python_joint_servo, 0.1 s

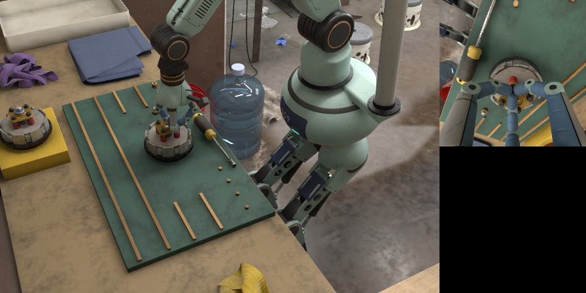R joints -4 19 108 -1 44 2, 442 35 104, 0 0 -100, 100 4 0, 5, tips 0 -10 132, 9 5 132, -9 5 132. Torso joints 228. Base. Camera 785 989 940, -33 -67 -67, -90 44 0
arm.servo_j([-0.075, 0.335, 1.878, -0.017, 0.763, 0.043])
arm.gripper.move(0.005)
arm.move_thumb(0.000, -0.010, 0.132)
arm.move_index(0.009, 0.005, 0.132)
arm.move_middle(-0.009, 0.005, 0.132)
torso.move(0.228)
base.move(0.000, 0.000, 0.000)

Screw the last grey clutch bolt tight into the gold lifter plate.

arm.servo_j([-0.074, 0.336, 1.875, -0.014, 0.763, 0.519])
arm.gripper.move(0.000)
arm.move_thumb(0.000, -0.002, 0.127)
arm.move_index(-0.002, -0.001, 0.124)
arm.move_middle(0.002, -0.001, 0.124)
